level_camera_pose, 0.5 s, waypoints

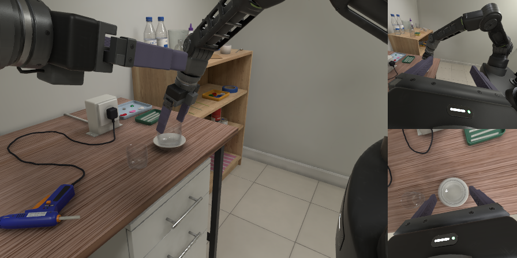R -68 335 782, -32 93 20, 53 0 85, 96. L -68 58 380, 56 23 79, 81 5 -59, 110. Camera 424, 1 41 91, 100 -2 0
R483584445468593520553500585096 L483514345556523579581505441110

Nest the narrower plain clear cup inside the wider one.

R485576444469593520553500585095
